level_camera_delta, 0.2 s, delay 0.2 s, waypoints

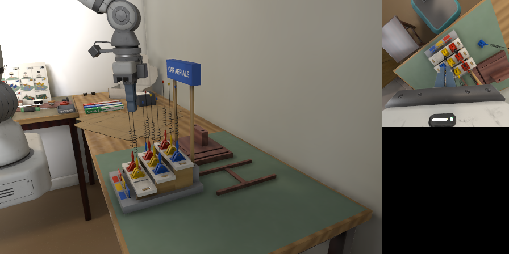R -160 179 693, 0 100 0, 7 0 100, 3. Base. Camera 431, 0 33 95, 100 1 0

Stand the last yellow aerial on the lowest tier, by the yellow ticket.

R500500500500499500514 B500500500
